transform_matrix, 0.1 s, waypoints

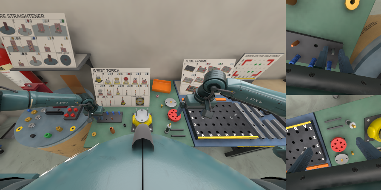R 353 -238 227, 0 1 -100, 0 100 1, 110. L 429 308 30, 0 -1 -100, -1 100 -1, 27. Base. Head 0 49. Camera 108 0 646, 66 0 -75, 0 -100 0
right matrix: -1.000 -0.003 0.002 0.353 -0.003 1.000 0.006 -0.238 -0.003 0.006 -1.000 0.227; gripper: 0.110
left matrix: -1.000 -0.014 0.005 0.429 -0.014 1.000 -0.007 0.308 -0.005 -0.007 -1.000 0.030; gripper: 0.027
base: 0.000 0.000 0.000
head: -0.001 0.850

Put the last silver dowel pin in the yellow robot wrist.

right matrix: -1.000 0.001 -0.004 0.353 0.001 1.000 0.008 -0.239 0.004 0.008 -1.000 0.227
left matrix: -1.000 -0.017 -0.004 0.429 -0.017 1.000 -0.011 0.307 0.005 -0.010 -1.000 0.027
base: -0.001 0.000 0.000
head: -0.002 0.849
